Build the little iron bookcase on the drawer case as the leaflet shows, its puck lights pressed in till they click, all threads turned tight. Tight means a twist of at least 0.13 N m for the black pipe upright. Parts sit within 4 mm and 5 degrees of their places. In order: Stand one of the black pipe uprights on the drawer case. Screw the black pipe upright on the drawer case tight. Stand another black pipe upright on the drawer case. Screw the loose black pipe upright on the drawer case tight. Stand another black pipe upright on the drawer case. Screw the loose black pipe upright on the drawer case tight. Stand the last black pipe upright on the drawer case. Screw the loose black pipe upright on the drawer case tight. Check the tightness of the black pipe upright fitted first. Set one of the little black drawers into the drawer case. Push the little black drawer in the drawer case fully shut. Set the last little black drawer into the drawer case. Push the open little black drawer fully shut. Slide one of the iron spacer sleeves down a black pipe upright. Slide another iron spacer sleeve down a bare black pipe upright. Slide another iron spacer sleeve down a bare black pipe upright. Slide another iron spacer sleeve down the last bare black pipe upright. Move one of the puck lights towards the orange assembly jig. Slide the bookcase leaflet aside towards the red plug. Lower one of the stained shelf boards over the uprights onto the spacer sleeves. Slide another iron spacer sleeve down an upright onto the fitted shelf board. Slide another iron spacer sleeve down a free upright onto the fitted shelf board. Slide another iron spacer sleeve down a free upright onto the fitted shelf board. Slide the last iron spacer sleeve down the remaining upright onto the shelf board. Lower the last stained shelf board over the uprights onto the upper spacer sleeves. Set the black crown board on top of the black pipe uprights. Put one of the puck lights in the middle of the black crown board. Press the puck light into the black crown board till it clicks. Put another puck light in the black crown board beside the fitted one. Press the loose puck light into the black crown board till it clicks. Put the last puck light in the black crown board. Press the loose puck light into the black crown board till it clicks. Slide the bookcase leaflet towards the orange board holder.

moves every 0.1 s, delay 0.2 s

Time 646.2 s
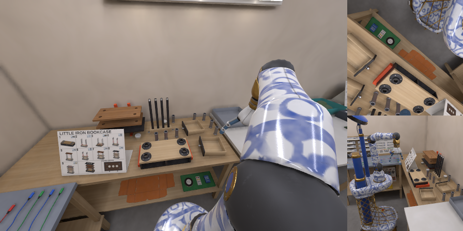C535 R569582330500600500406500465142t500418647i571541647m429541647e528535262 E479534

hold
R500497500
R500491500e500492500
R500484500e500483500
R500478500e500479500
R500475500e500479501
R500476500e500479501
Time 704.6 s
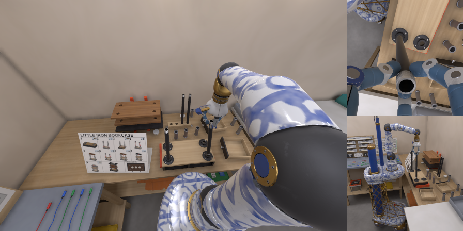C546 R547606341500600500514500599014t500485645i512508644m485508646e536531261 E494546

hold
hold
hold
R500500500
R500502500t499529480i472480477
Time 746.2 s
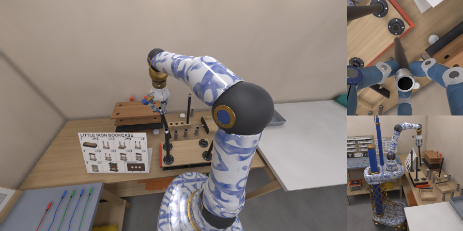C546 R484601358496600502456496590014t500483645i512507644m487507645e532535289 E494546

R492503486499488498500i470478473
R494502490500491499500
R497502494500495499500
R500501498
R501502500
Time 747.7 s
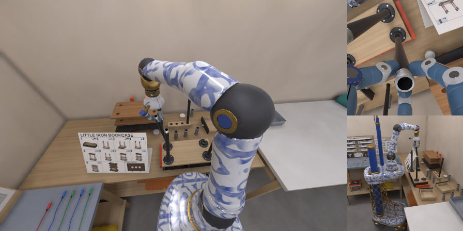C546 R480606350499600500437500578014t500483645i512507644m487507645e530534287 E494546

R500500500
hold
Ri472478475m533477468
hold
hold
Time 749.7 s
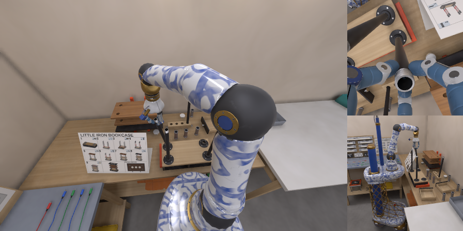C546 R480609349499600500437500578014t500483645i512506644m487507645e530534286 E494546

R500503500
R500502500
R500501500
hold
hold
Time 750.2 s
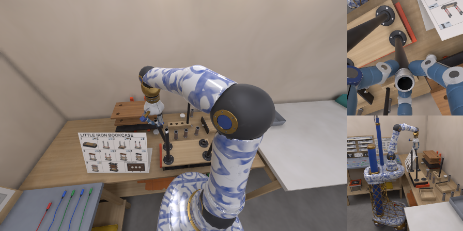C546 R479612349500600500437500578014t500483645i512506644m487507645e530534287 E494546

Rt499532477i473478477m533476468
hold
R501498500
R503496501
R506495504
R510495508
R514495512
R517496513
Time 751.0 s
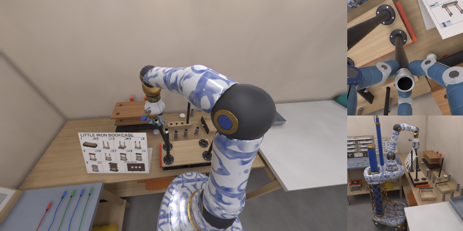C546 R481611349499600500437500578014t500483645i512506644m487507645e530534287 E494546

R518497513i473479478
R515498512
R512498510501500499500
R508499506
R504499503
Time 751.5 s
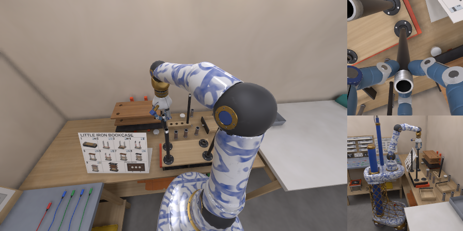C546 R489610356499600499437500578014t500484645i512506644m487507645e532535289 E494546

R502500501i474480479m533475467
R501501501
R500501500
R500502500
R500503499
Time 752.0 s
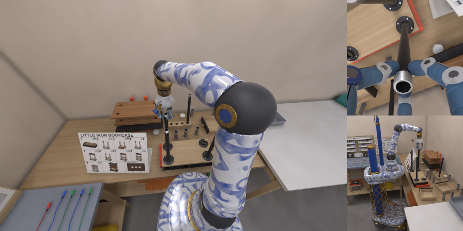C546 R491610358499600500437500578014t500484645i512505644m487507646e533535289 E494546

R502502499500503499500t499533475i473480479m533474466
R502502499500521499500t499531478i474481479
R502502499500541499500
R502502499500550499500
R501502499500552499500
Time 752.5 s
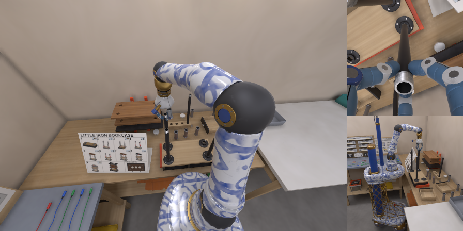C546 R491611358499600500448500585014t500484644i513506644m487508646e532535290 E494546

R501502499500552499500
R502502499500552499500
R501502498500552500500
R501502498500552500500
R501502498499552499500
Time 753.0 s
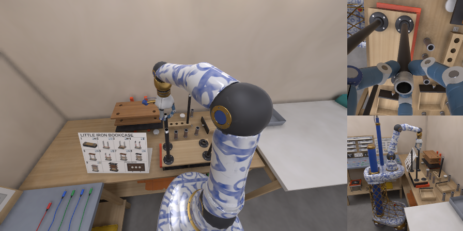C546 R491611359500600501539499592014t500484644i513506644m487508645e531535289 E494546

R501502498499552499500i473482480m532473466e501501503
R501502498499552500500
R501502498499553500500
R500502498499551500500
R500502499500551500500
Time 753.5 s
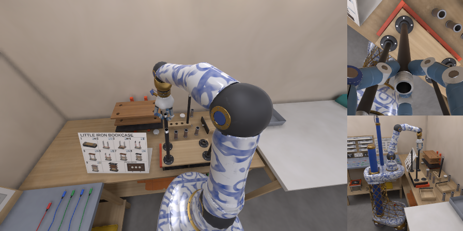C546 R491611358500600501598500519014t500484644i513506644m487508645e530535288 E494546

R500502499500552500500
R499502499499549500500
R499502499499531500500
Ri474483481m533473465
hold
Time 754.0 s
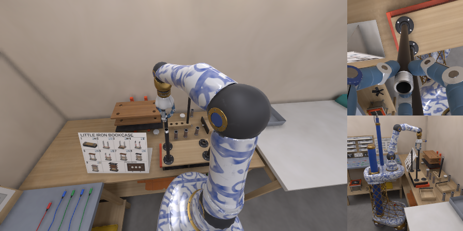C546 R491611358500600501573501432014t500484644i512506644m487508646e529534287 E494546

hold
R500501500499500501500t500517491i486491492m520485486
R500500500t500499500i499500500m501500500
Ri501500500m499500500
Rt500499500i501500500m499500500
